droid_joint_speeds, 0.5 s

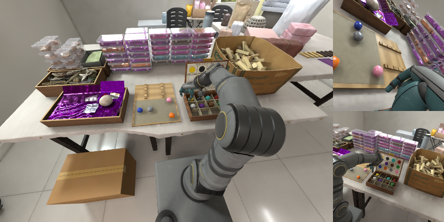R joints 15 1 -3 108 39 58 -80, 453 -24 81, 0 0 -100, 71 70 0, 24, tips 13 14 104, 13 65 105, 5 37 58. Torso joints 309. Base. Camera 14 148 525, 62 -9 -78, -14 -99 0

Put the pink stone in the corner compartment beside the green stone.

[-0.20, 0.21, 0.17, -0.08, -0.04, -0.32, 0.25, 0.70, 0.000, -0.002, 0.000, 0.000, 0.000, 0.000, 0.000, 0.000, 0.006, 0.000, 0.000, 0.000, 0.000]
